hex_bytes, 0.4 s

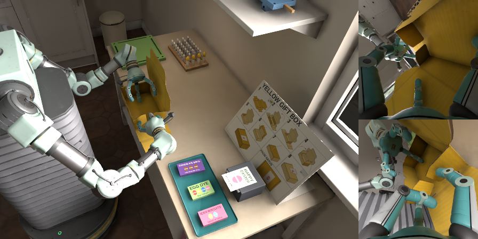R -126 958 887, -37 26 89, 10 97 -24, 71, tips 0 28 103, 42 25 147, -45 28 147. L -161 941 987, 33 54 -78, -21 84 49, 139, tips 0 105 130, 55 -31 146, -55 -32 147. Base. Camera 1036, 1 74 67, 100 -2 0

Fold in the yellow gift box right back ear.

88F7929818008008007538008008008C785B7F28008008008008008008008008000008008377E4800800800800800800800800800
